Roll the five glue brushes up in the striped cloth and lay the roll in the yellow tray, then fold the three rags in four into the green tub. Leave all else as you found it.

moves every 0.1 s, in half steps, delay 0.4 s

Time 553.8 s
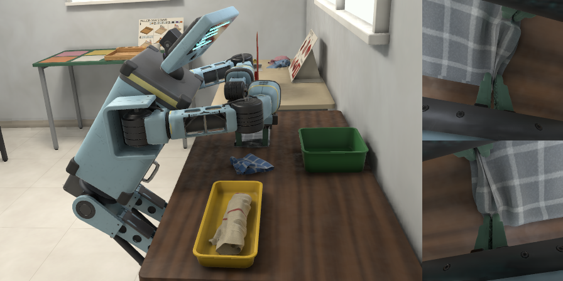C521 R543662652497600500512501599002e522607578 L517661656503600499488499401006e529599732

R510434491500518502500e495460495 L514434505501518498500
R512436491500520502500 L515436505500520498500
R510436489500520502500 L516436507500520498500
R511438487500520502500 L518438506500520500500
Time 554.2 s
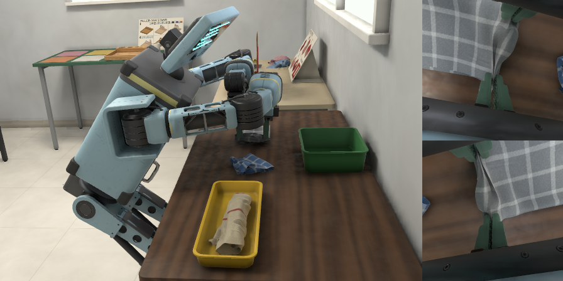C521 R544651651495600501515500599002e522603578 L519651656505600499484500401006e528595733

R513438487500520502500 L519438504500520500500
R513438485500524502500 L521438503501522498500
R513440485502528500500 L526438504501526498500
R514440482502528500500e490462492 L528440504501528498500
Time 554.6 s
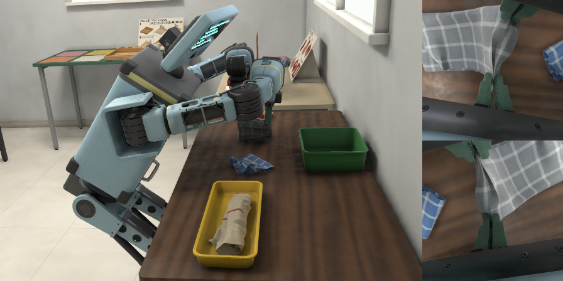C521 R546637649494600502530499596002e521595577 L522637657506600498470500405006e525588735

R516442482502528500500 L530442503501530498500e493480496
R516440482502530500500 L530442503501530498500e494476491
R516440480502530500500 L531442501501528498500e498480490
R517444477502530500500 L533444498501530498500e501484485
